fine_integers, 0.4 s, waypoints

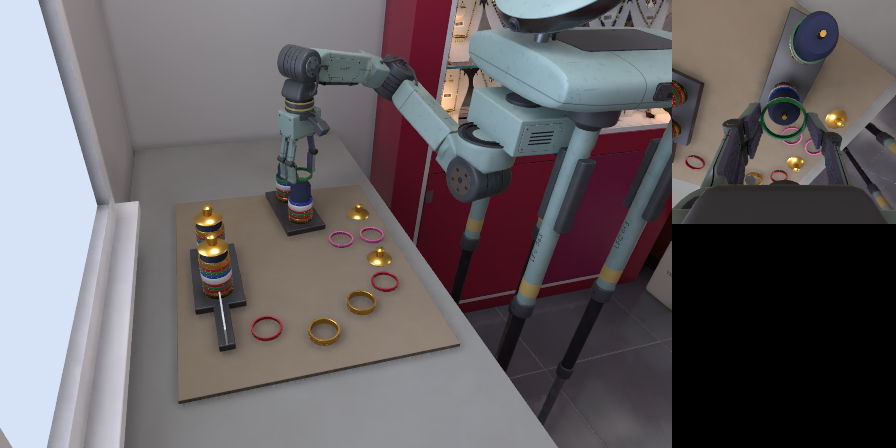R 625 -123 162, 0 0 -100, -86 -51 0, 58. Base. Camera 811 860 691, -23 -79 -56, -97 25 4
62455,-12272,16234,27254,-15602,-3,5765,0,0,0

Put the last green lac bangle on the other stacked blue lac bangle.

62399,-12240,12444,27256,-15600,-14,4828,0,0,0
